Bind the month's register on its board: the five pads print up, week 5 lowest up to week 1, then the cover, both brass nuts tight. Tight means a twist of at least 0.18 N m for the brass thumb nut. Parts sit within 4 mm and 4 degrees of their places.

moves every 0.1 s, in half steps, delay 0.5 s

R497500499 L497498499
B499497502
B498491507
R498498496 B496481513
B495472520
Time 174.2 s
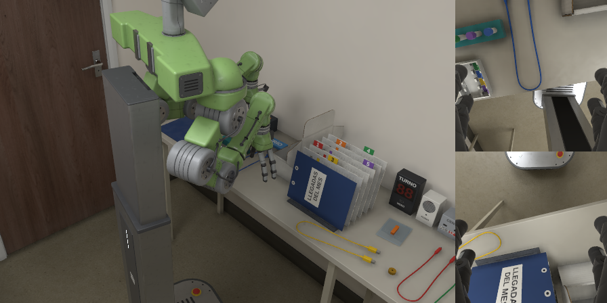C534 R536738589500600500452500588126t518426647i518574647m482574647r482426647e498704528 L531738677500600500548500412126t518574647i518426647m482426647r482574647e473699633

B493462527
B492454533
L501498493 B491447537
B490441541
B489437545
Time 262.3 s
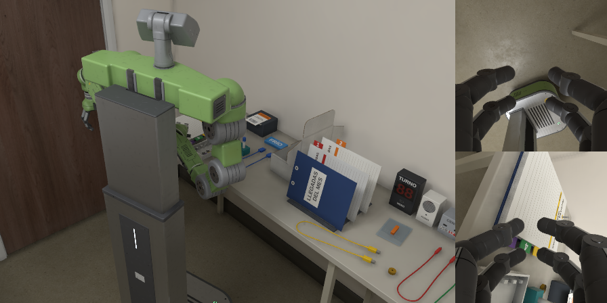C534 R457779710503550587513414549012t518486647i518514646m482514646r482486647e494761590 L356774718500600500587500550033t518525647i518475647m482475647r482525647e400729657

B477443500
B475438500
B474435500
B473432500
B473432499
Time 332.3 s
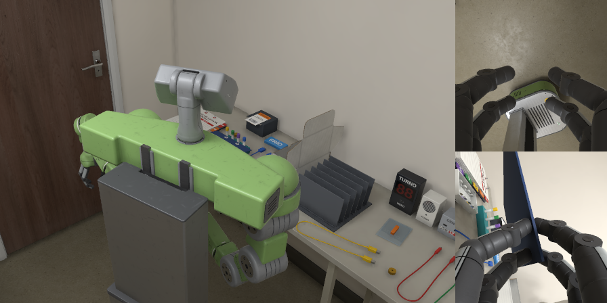C534 R485753619510486598513402484000t518495645i518507646m482507646r482495646e517761490 L381773610500600500586500551033t518525647i518475647m482475647r482525647e426728550

B543548499
B546551499
B548554499
Rt500521488i500462471r500534477 B549555499
B549555499
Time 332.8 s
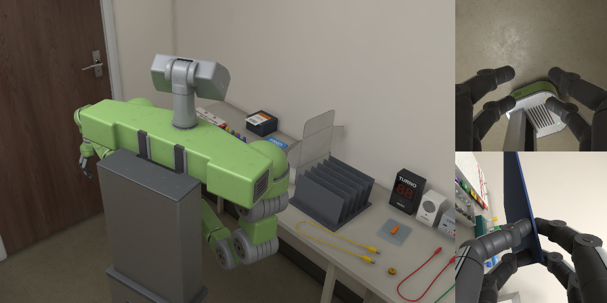C534 R480754638510486598514402484000t518495645i518507646m482507646r482495646e512761509 L376774629500600500586500551033t518525647i518475647m482475647r482525647e421728568

B549554499
B547553499
B545550499
R502496495 B541546499
B537541499
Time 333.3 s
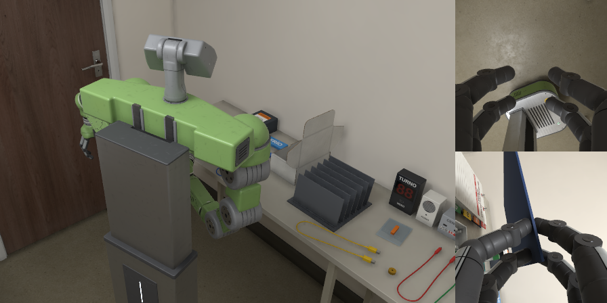C534 R471754676511486598514402484000t518495645i518507646m482507646r482495646e501761550 L367774667500600500586500550033t518525647i518475647m482475647r482525647e411728610

Rm500462470r500534478 B532536499
B527530499
B521524500
B515517500
B509510500
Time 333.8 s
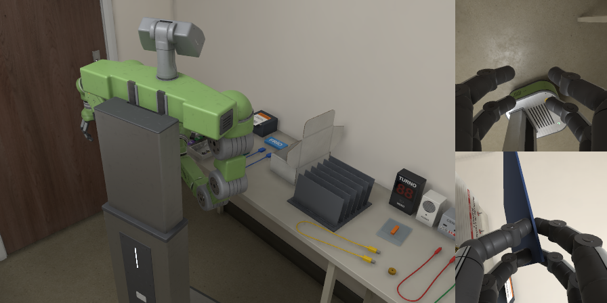C534 R463754710511486598514402484000t518495645i518507646m482507646r482495646e493762582 L359774701500600500587500550033t518525647i518475647m482475647r482525647e403728642

hold
hold
hold
hold
hold
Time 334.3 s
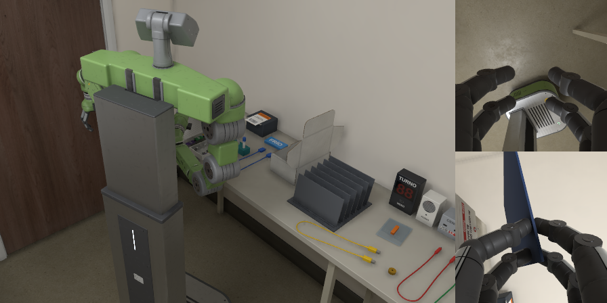C534 R459754726511486598514402484000t518495645i518507646m482507646r482495646e490762597 L355774718500600500587500550033t518525647i518475647m482475647r482525647e399728657

hold
hold
hold
hold
R500506496
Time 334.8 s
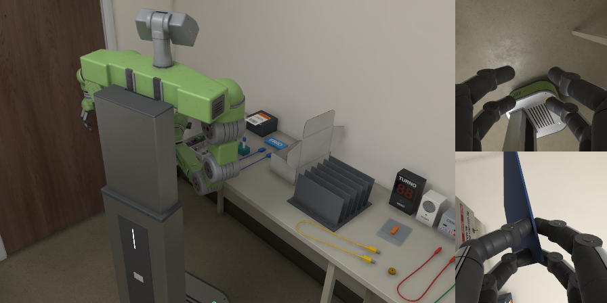C534 R459753726511486598514402484000t518495645i518507646m482507646r482495646e489761597 L355773718500600500587500550033t518525647i518475647m482475647r482525647e399728657

R501516497
R500532496t500521489m500461469r500534479
R500544496500502500500
R499556494i500461470
R499556494
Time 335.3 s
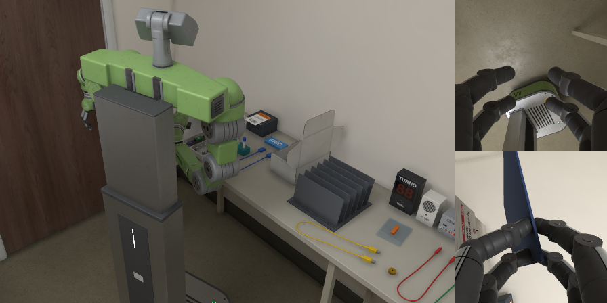C534 R459754726511486598514402484000t518495645i518507646m482507646r482495646e489762597 L355774718500600500587500550033t518525647i518475647m482475647r482525647e399728657

R499550494
R499540494500500500500
R500526496500502500500
R501516497
R501506497
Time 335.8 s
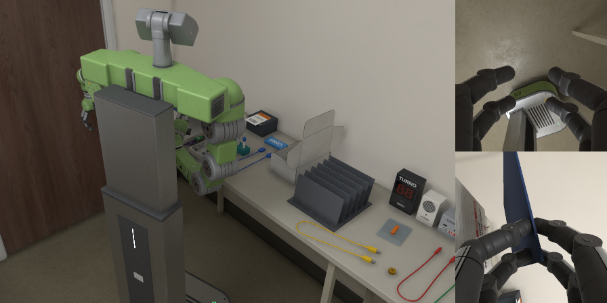C534 R459765726512486598514402485000t518495646i518507646m482507646r482494646e489763598 L355774718500600500587500550033t518525647i518475647m482475647r482525647e399728657

hold
hold
hold
R501500497
R501502497
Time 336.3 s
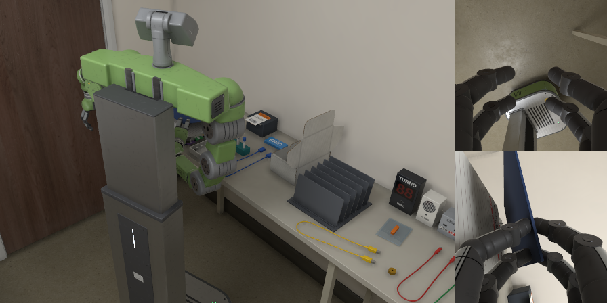C534 R459773726513487598514402485000t518494646i518507646m482507646r482494646e488763599 L355774718500600500587500550033t518525647i518475647m482475647r482525647e399728657

R499506498501498502500
R499510498
R501514497
R501514497499500498500
R501514497495500498500
